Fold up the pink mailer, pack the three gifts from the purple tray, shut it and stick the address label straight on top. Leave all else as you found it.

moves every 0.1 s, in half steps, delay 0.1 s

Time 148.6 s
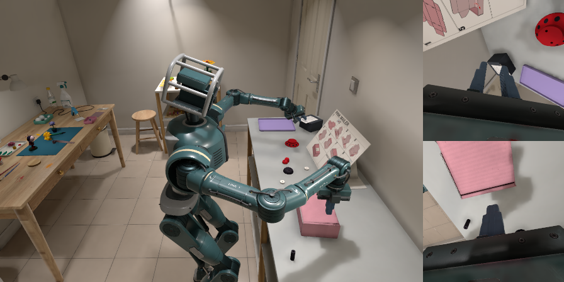C529 R608694448500600500599500485000e542647410 L635683637565565540424549543025e527641633

B494532494
B493534493
B493535493
B493537493
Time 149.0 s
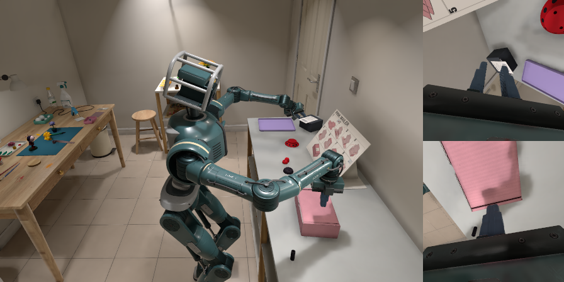C529 R606694459500600500599500483000e540647423 L637683648566565539425549545025e529641646

B493538493
B493538492
B493538492
B493538492
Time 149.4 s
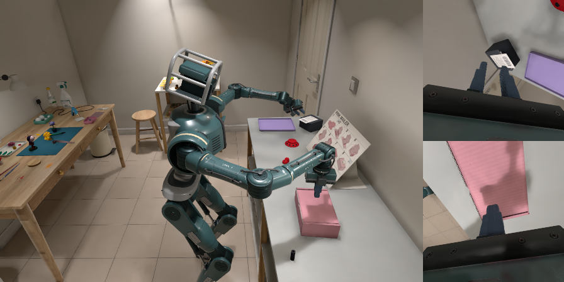C529 R604694473500600500598500481000e537647438 L640683660567565537426549546025e532641661

B493538492
B493536493
B493534493
B494532494
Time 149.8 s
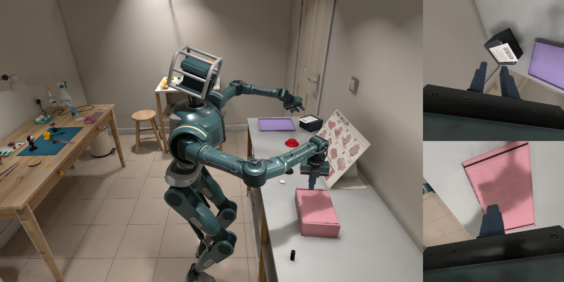C529 R603694486500600500598500478000e535647453 L643683673567565536427549548025e535641677

B494530494
B495527495
B495524495
B496521496
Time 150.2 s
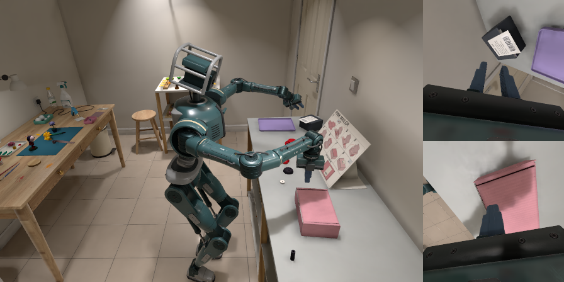C529 R602694497500600500597500477000e534647465 L645683683568565534428549549025e537641689

B497517496
B498513497
B498509498
hold
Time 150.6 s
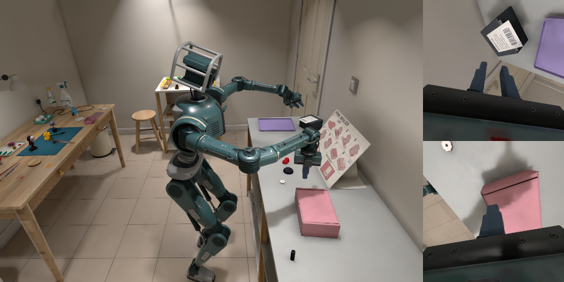C529 R601694503500600500597500475000e533647472 L647683689569565534429549550025e539641696

hold
hold
hold
hold
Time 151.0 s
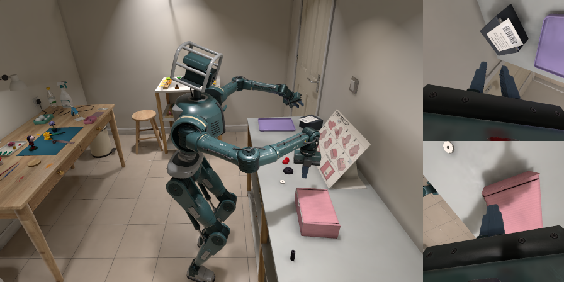C529 R601694504500600500597500475000e533647473 L647683690569565534429549550025e539641697

L499520499487490482500
L499542496474480463500
L499552496470478456500
L500550494470478454500
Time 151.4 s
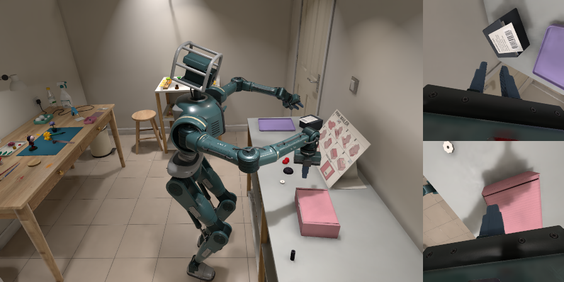C529 R601694504500600500597500475000e533647473 L647687690574558533433562540025e537643698

L500550494468476455500
L499548496468476455500
L500548497468476455500
L501550499471476455500
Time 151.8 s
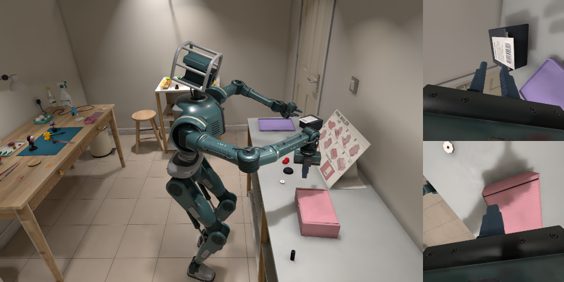C529 R601694504500600500597500475000e533647473 L647697689585538536454588514025e537648698

L511558503478480456500
L521562507486486461500e545550457
L528542511494494475500
L531514514
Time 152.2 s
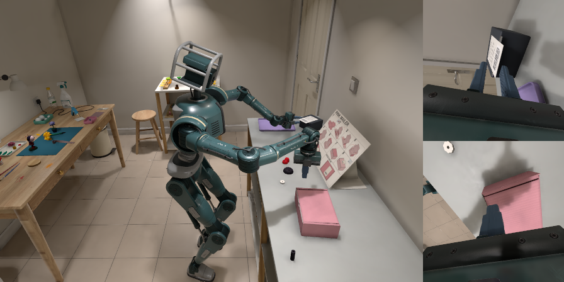C529 R601694504500600500597500475000e533646473 L649710689588517543483598495025e544658691

L530502515
L530502512499500501474
L520502508
L507500504
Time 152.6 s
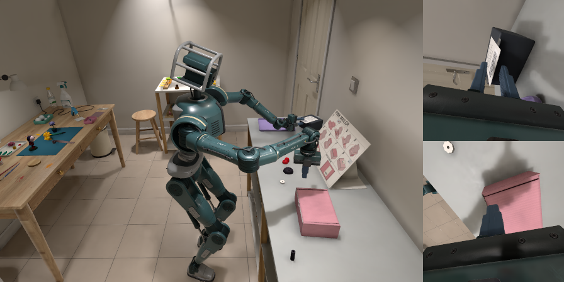C529 R601694504500600500597500475000e533646473 L655712692589514544488599494019e548661687

hold
hold
hold
L497506500
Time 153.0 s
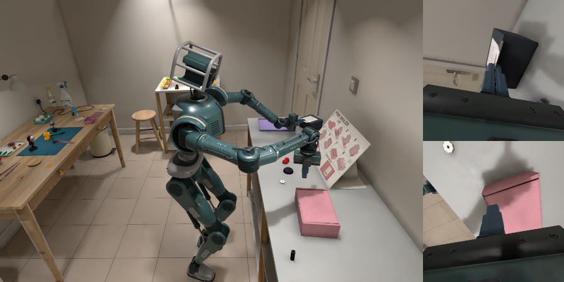C529 R601694504500600500597500475000e533646473 L656711692589513544488599494000e549661686

L497500500
L493488499
L480452492
L469418483
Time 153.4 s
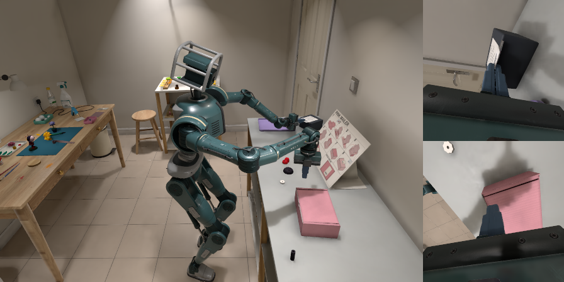C529 R601694504500600500597500475000e533646473 L656711692589514544488599494000e548661687

L464406473
L461418459500504500500
L461446434500508500500
L461476411500512500500
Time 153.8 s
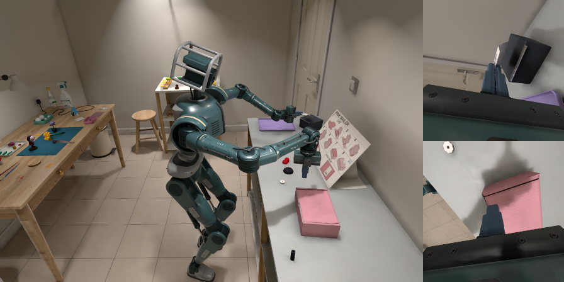C529 R601694504500600500597500475000e533646473 L649693687589514543487599494000e540653695

L461494400500514500500e504496499
L460498399501516499500
L461496397501516499500
L461498397500514500500
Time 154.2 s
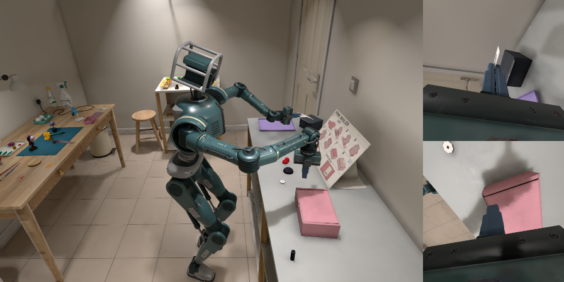C529 R601694504500600500597500475000e533647473 L640690666593514534487599495000e540652696

L462498399500514500500
L461500400500514500500
L461500400500514500500e534510471
L461498400500514500500
